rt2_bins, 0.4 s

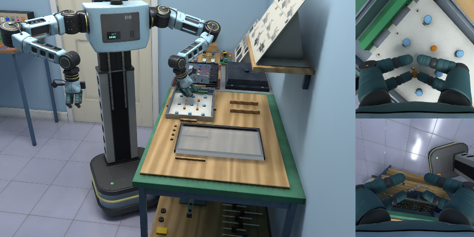R 372 -289 111, -1 -1 -100, -97 26 0, 28, tips 19 -22 109, 19 22 109, -19 23 109, -19 -23 109. L 304 309 48, -9 39 -91, 97 23 0, 5, tips 19 11 109, 19 -11 109, -19 -12 110, -19 11 109. Base. Camera 1775 -388 777, -81 35 -47, 38 92 2

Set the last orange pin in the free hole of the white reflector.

0 128 128 128 128 128 128 190 128 128 128 128 128 128 128 128 128 128 128 128 127 128 126 128 128 128 243 128 128 128 128 128 128 128 129 128 128 127 128 128 128 128
